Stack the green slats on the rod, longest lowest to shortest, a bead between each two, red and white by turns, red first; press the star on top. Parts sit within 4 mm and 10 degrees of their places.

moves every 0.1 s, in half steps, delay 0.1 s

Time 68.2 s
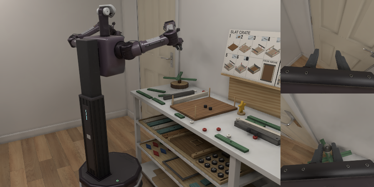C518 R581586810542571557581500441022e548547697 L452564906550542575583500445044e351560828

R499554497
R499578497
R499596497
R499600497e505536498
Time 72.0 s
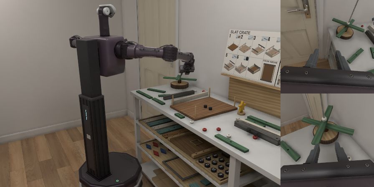C518 R585628765495557582600500506040e540567650 L486603832581557511513500401044e354561830

R515500442508466502500 L535550402499532506500e565476535
R515502442508466502500 L532550403500532504500
R514500446508468502500 L526550402502532505500
R512500450505472503500 L521550402502532505500
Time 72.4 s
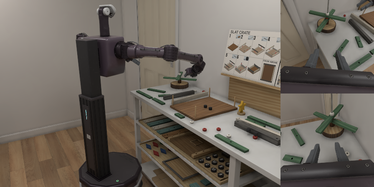C518 R589629752473552581595500531040e542567653 L494615811579561492489500401044e368557838

R506498465503480502500 L515548400502532505500
R503496479502488501500 L509548399502532505500e590496516
R499498490500494500500 L503548398502534505500
L498548398502534505500
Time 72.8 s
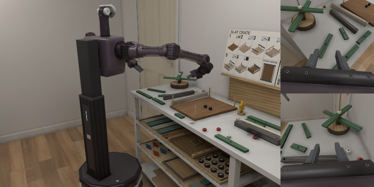C518 R592629743460549578589500546040e545565660 L498626789572565474465500406044e386556843

L495548396502532505500
R496498500 L490546400503530506500
L485544404504530505500
L485540413502528504500e580516485
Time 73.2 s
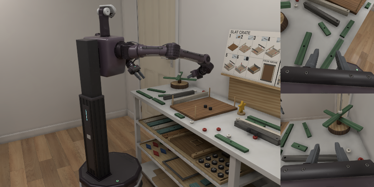C518 R592629743459549577589500546040e545565661 L498637766560569459444500417044e406559843

L488530436501520503500
L490516460502512501500
L494506483
hold
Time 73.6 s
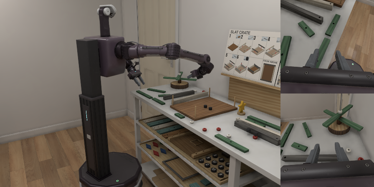C518 R592629743459549577589500546040e545565661 L496644751551571451431500428044e419562840

hold
hold
hold
hold
R495498502 L496500502
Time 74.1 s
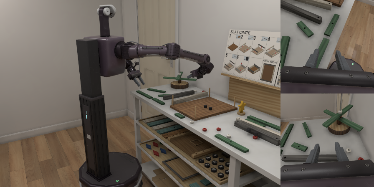C518 R592629743459549577589500546040e545565661 L496644751551571451431500428044e420563840

R494496503
L496498502
hold
hold
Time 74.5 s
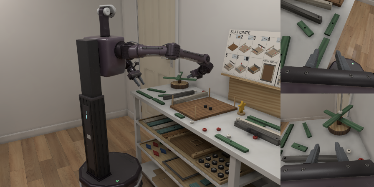C518 R591629744459549577589500546040e545565661 L496644751551571451431500428044e419563840

hold
B500499500
B499496500
B497491500
B495485500
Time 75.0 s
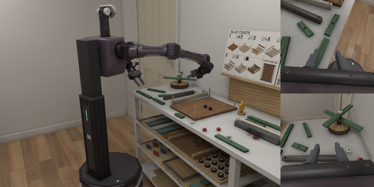C518 R592629743459549577589500546040e546565660 L496644751551571451431500428044e420562840

B493480500
B492476500
B491472500
B490468501
